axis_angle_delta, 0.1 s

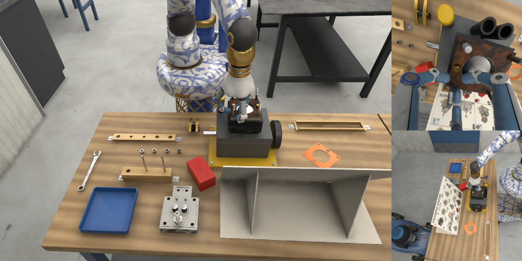R 414 278 920, 0 0 -100, 6 100 0, 27, tips 0 -23 132, 16 9 133, -19 11 133. Base. Camera 1024 341 1450, -68 -22 -70, -26 96 -4

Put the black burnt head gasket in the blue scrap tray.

position: 0.0 0.0 0.4; rotation: 0.89 -0.45 -0.07 0.1; gripper: 1.2; thumb: 0.0 0.8 -0.4; index: -1.2 -0.6 -0.8; middle: 1.2 -0.7 -0.7
base: 0.0 0.0 0.0
